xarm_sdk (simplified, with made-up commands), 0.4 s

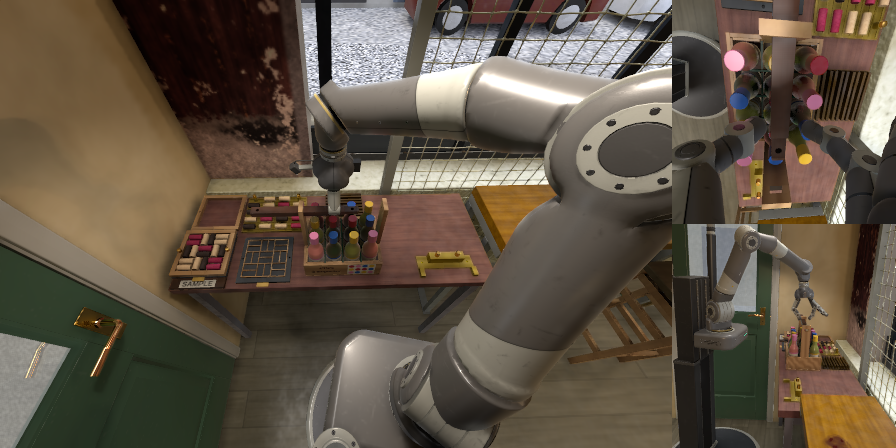R 477 263 1143, 10 2 -100, 97 21 10, 38, tips 0 -32 175, 30 119 162, 0 30 178, -30 125 157. Base. Camera 13 170 1663, 59 11 -80, 18 -98 0
arm.set_servo_cartesian([476.9, 263.3, 1142.6, 174.4, 0.2, 102.4])
arm.set_gripper_position(211)
arm.move_thumb(0.0, -31.6, 175.3)
arm.move_index(30.3, 119.1, 161.9)
arm.move_middle(0.0, 29.6, 177.9)
arm.move_ring(-30.3, 124.5, 157.2)
base.move(0.0, 0.0, 0.0)

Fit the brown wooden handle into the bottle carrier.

arm.set_servo_cartesian([476.9, 263.6, 1137.0, 174.5, 0.3, 102.3])
arm.set_gripper_position(213)
arm.move_thumb(0.0, -31.0, 175.2)
arm.move_index(30.3, 125.0, 156.8)
arm.move_middle(0.0, 29.7, 177.8)
arm.move_ring(-30.3, 124.3, 156.4)
